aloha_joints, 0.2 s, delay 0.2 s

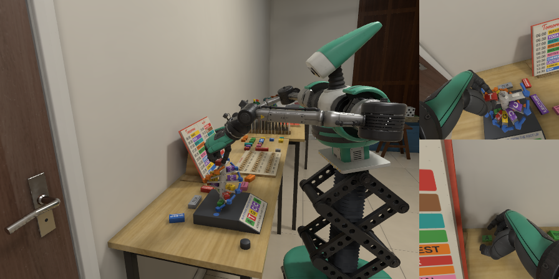R joints 112 77 -125 92 -117 23 -96, 605 -424 69, 32 43 -85, 80 -59 0, 25, tips 16 19 124, 15 74 126, 6 44 74, -10 41 66, -21 39 59. L joints 126 76 -113 101 106 -49 21, 555 292 217, -4 -39 -92, -99 12 0, 7, tips 15 -31 124, 15 -61 126, 6 -44 66, -10 -42 58, -22 -41 53. Torso joints 212. Base. Camera 532 1167 519, 6 -97 -25, -100 -5 -4
[2.197, 1.328, -1.977, 1.760, 1.847, -0.860, 0.370, 0.07, 0.015, -0.031, 0.124, 0.015, -0.061, 0.126, 0.006, -0.044, 0.066, -0.010, -0.042, 0.058, -0.022, -0.041, 0.053, 1.949, 1.338, -2.173, 1.605, -2.044, 0.408, -1.678, 0.26, 0.016, 0.019, 0.124, 0.015, 0.074, 0.126, 0.006, 0.044, 0.074, -0.010, 0.041, 0.066, -0.021, 0.039, 0.059, 0.212, 0.000, 0.000, 0.000]

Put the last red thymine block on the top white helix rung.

[2.179, 1.331, -1.981, 1.763, 1.842, -0.841, 0.362, 0.00, 0.015, -0.036, 0.123, 0.016, -0.055, 0.124, 0.006, -0.044, 0.066, -0.010, -0.042, 0.058, -0.021, -0.041, 0.053, 1.949, 1.338, -2.173, 1.605, -2.044, 0.408, -1.678, 0.26, 0.016, 0.019, 0.124, 0.015, 0.074, 0.125, 0.006, 0.044, 0.073, -0.010, 0.041, 0.066, -0.021, 0.040, 0.059, 0.212, 0.000, 0.000, 0.000]
